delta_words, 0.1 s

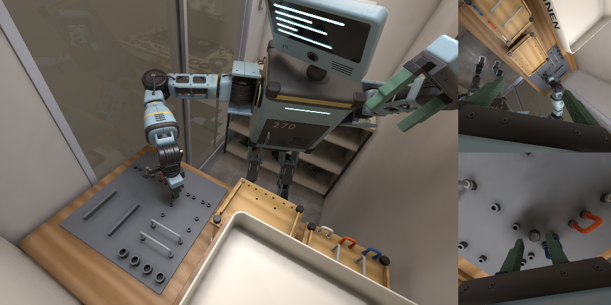R -150 732 503, 0 100 0, -54 0 84, 42. L 323 198 332, -43 90 -1, -89 -42 -17, 110. Base. Camera 780, 7 70 71, 100 -10 0

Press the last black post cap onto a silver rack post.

R down 3 L right 0
